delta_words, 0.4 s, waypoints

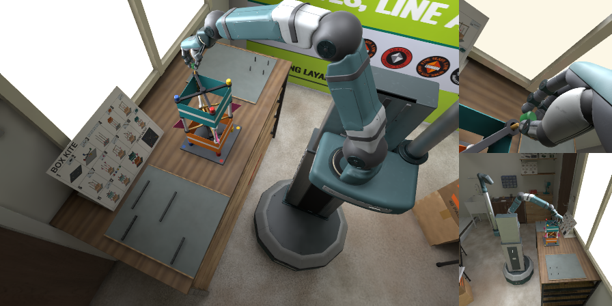R -154 707 757, -3 100 0, -78 -2 63, 7, tips 16 37 124, 25 59 125, 6 59 125. Base. Camera 1076, -3 88 48, 100 3 0

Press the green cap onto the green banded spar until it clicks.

R left 4 down 14 tipaway 1 ccw 1 close 7t501514495i498493498m500493497
